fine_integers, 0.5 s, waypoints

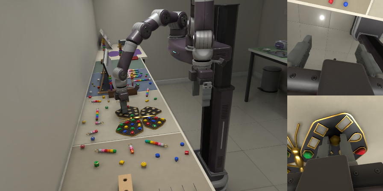R 463 84 21, 0 -1 -100, 22 -97 1, 22. L 163 492 240, 0 0 -100, 0 -100 0, 94. Base. Camera 470 1239 599, -10 -91 -40, -99 14 -6
46343,8441,2094,31156,3505,-79,2249,16289,49197,24025,31385,-9,-11,9400,0,0,0

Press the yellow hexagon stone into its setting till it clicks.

46012,10004,3168,31160,3506,-57,2249,16285,49197,24022,31428,-1,-15,9400,-36,22,0
